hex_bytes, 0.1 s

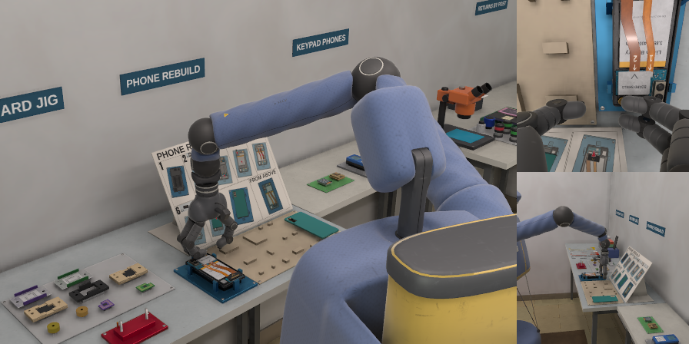R -124 910 1560, 2 100 1, -78 3 -62, 46, tips 0 -35 158, 15 33 154, -15 34 160. Base. Camera 935, 0 40 92, 100 -1 0

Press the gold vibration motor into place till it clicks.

8007FC7F4800800800B3080080080080080080D800800800800800800
